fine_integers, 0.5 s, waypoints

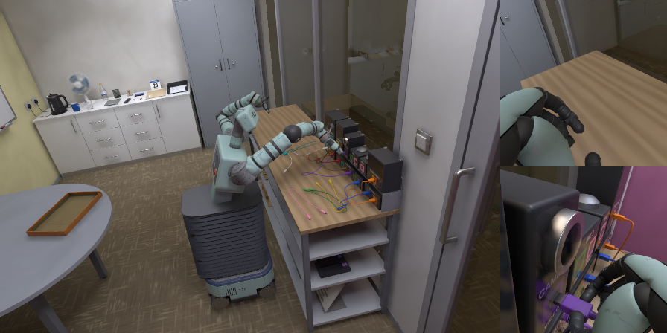R 700 -103 137, 56 0 -83, 1 -100 0, 4, tips 15 27 91, 15 51 92, 6 38 53. L 423 482 241, 52 -5 -85, -10 -100 0, 15, tips 14 -20 91, 14 -59 92, 6 -36 62. Base. Camera 42 -1587 1013, 8 87 -49, 98 -16 -13
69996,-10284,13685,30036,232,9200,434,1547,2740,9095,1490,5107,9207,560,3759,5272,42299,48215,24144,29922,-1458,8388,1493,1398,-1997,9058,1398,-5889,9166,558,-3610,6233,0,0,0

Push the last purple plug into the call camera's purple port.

69309,-10291,13655,30041,246,9184,0,1700,4664,7839,2037,2873,7557,560,3859,5072,42278,48204,24160,29916,-1456,8399,1495,1407,-1987,9060,1415,-5894,9170,560,-3618,6171,-6,15,4
